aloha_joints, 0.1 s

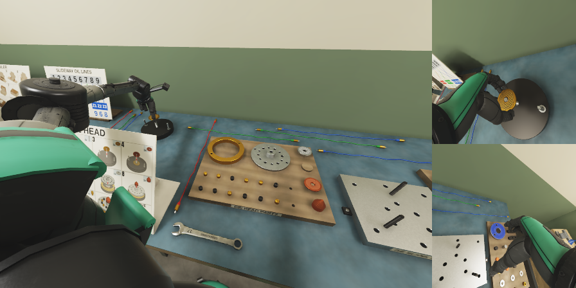R joints 112 43 -102 67 81 -66 36, 662 -299 300, 1 0 -100, 99 -17 1, 96, tips 15 -12 123, 21 106 124, 4 106 125, -13 107 122, -28 104 102. L joints 97 75 -116 49 79 -46 43, 449 760 95, -3 0 -100, -51 -86 1, 49, tips 15 -14 124, 24 -77 125, 6 -77 125, -10 -42 56, -22 -42 51. Torso joints 332. Base. Head 38 39. Camera 88 53 517, 58 48 -65, 62 -79 -3
[1.701, 1.317, -2.027, 0.851, 1.385, -0.800, 0.756, 0.51, 0.015, -0.014, 0.124, 0.024, -0.077, 0.125, 0.006, -0.077, 0.125, -0.010, -0.042, 0.056, -0.022, -0.042, 0.051, 1.961, 0.750, -1.779, 1.171, 1.419, -1.149, 0.634, 1.00, 0.015, -0.012, 0.123, 0.021, 0.106, 0.124, 0.004, 0.106, 0.125, -0.013, 0.107, 0.122, -0.028, 0.104, 0.102, 0.332, 0.000, 0.000, 0.000, 0.665, 0.675]

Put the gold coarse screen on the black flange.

[1.728, 1.293, -2.127, 0.831, 1.443, -0.758, 0.762, 0.35, 0.016, -0.029, 0.122, 0.023, -0.069, 0.124, 0.006, -0.070, 0.123, -0.011, -0.042, 0.057, -0.022, -0.042, 0.051, 1.962, 0.748, -1.779, 1.169, 1.420, -1.150, 0.633, 1.00, 0.015, -0.012, 0.123, 0.021, 0.106, 0.124, 0.004, 0.106, 0.125, -0.013, 0.107, 0.122, -0.028, 0.104, 0.102, 0.331, 0.000, 0.000, 0.000, 0.664, 0.676]
